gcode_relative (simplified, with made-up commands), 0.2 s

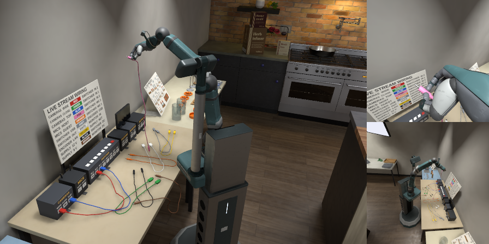R 395 371 1548, -6 68 -74, 100 -2 -9, 1, tips 18 34 107, 19 55 109, 6 45 63. Base. Camera -1192 831 2043, 78 -40 -48, -44 -90 3

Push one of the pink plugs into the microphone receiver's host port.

G91 G1 X-0.2 Y-0.7 Z43.2 A10.9 B2.3 C-6.4 S0.2
